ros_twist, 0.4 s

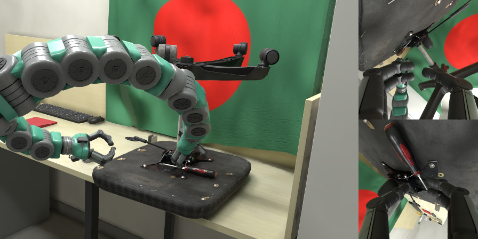R 774 -494 138, 58 33 -75, -81 36 -46, 37, tips 0 -28 145, 12 27 147, -12 26 146. L 683 -266 157, 75 -65 -13, 57 53 63, 12, tips 0 15 129, 12 -14 130, -12 -14 130. Camera -406 -931 591, 90 36 -25, 39 -92 7

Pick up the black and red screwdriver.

right_twist: {linear: {x: 0.025, y: -0.109, z: 0.003}, angular: {x: -0.22, y: 0.11, z: 0.11}}
right_gripper: {position: 0.037}
right_thumb: {thumb_x: 0.000, thumb_y: 0.000, thumb_z: 0.000}
right_index: {index_x: 0.000, index_y: 0.000, index_z: 0.000}
right_middle: {middle_x: 0.000, middle_y: 0.000, middle_z: 0.000}
left_twist: {linear: {x: 0.001, y: 0.002, z: 0.000}, angular: {x: 0.00, y: 0.00, z: 0.00}}
left_gripper: {position: 0.012}
left_thumb: {thumb_x: 0.000, thumb_y: 0.000, thumb_z: 0.000}
left_index: {index_x: 0.000, index_y: 0.000, index_z: 0.000}
left_middle: {middle_x: 0.000, middle_y: 0.000, middle_z: 0.000}
